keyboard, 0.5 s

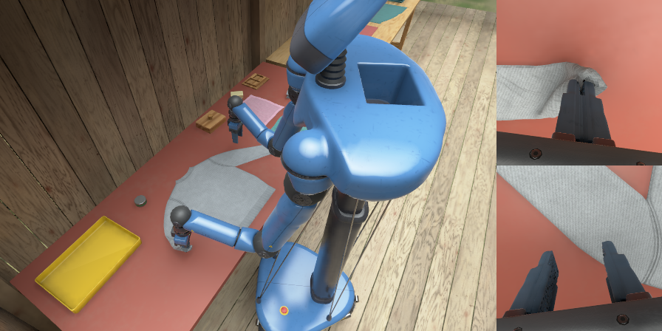R -95 1142 1285, 0 100 0, -38 0 -93, 49. L -296 1166 663, -11 99 6, -16 4 -99, 3. Base. Camera 2055, -2 73 69, 100 3 0

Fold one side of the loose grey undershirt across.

L> d39 r41 w44 e13 j6 x3
